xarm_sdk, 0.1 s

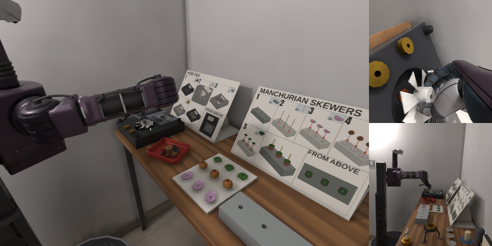R 505 0 76, 44 -15 -89, 34 94 0, 24, tips 14 20 105, 20 57 106, 6 57 105, -9 36 47, -18 35 43. Base. Camera -71 -706 491, 71 55 -44, 59 -81 -5
arm.set_servo_cartesian([504.8, -0.4, 75.7, 179.9, 27.6, 160.3])
arm.set_gripper_position(257)
arm.move_thumb(13.8, 19.9, 104.5)
arm.move_index(19.7, 56.7, 105.6)
arm.move_middle(6.0, 57.1, 105.0)
arm.move_ring(-8.8, 35.7, 47.3)
arm.move_little(-18.3, 34.7, 43.0)
base.move(0.0, 0.0, 0.0)

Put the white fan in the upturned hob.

arm.set_servo_cartesian([505.0, -0.1, 65.2, 179.8, 27.7, 160.3])
arm.set_gripper_position(100)
arm.move_thumb(16.7, 47.2, 95.3)
arm.move_index(18.3, 42.4, 100.9)
arm.move_middle(5.2, 45.3, 100.2)
arm.move_ring(-9.0, 36.0, 47.2)
arm.move_little(-17.7, 34.0, 43.7)
